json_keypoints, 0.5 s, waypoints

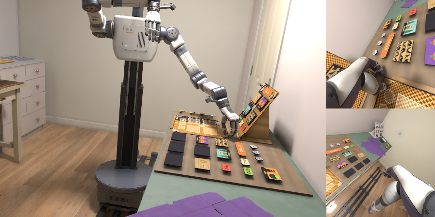R 479 93 478, 0 0 -100, 100 0 0, 96, tips 15 -12 123, 21 106 124, 4 106 125, -13 107 122, -28 104 102. L 593 517 38, 6 3 -100, -84 -54 -6, 23, tips 15 -28 124, 24 -66 125, 6 -66 125, -10 -40 66, -22 -39 59. Base. Camera 1941 -5 517, -96 12 -26, 9 99 10
{"right": {"points": [478.6, 93.0, 598.4, 420.6, 93.2, 478.5, 536.6, 93.0, 478.4], "thumb": [15.0, -12.0, 123.1], "index": [21.1, 105.6, 124.2], "middle": [4.0, 106.3, 125.3], "ring": [-12.5, 106.7, 121.6], "little": [-28.1, 104.4, 102.2]}, "left": {"points": [586.1, 513.3, 157.8, 574.5, 505.7, 36.7, 610.9, 528.8, 39.5], "thumb": [15.4, -27.8, 124.3], "index": [24.2, -65.8, 125.4], "middle": [6.3, -66.0, 125.5], "ring": [-9.9, -40.1, 65.9], "little": [-21.8, -39.2, 59.3]}, "base": [0.0, 0.0, 0.000]}

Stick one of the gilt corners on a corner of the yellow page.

{"right": {"points": [478.8, 92.9, 598.2, 420.8, 93.2, 478.2, 536.8, 93.0, 478.2]}, "left": {"points": [586.1, 515.4, 148.1, 583.0, 513.2, 26.2, 619.0, 536.1, 32.6], "thumb": [15.4, -27.9, 124.3], "index": [24.1, -65.9, 125.4], "middle": [6.3, -66.3, 125.5], "ring": [-9.9, -40.1, 66.0], "little": [-21.5, -39.3, 58.9]}}
